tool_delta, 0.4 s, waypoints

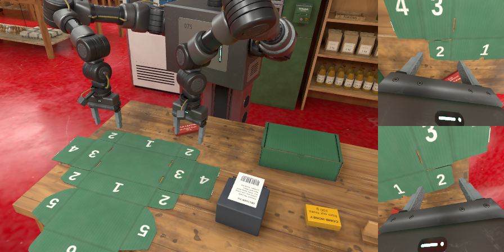R -298 599 906, 4 100 -1, -94 4 34, 85. L 4 580 804, -3 100 2, -84 -4 53, 85. Base. Camera 665, 0 56 83, 100 -1 0

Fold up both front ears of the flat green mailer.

R503501514500500497500 L503497534500502473500
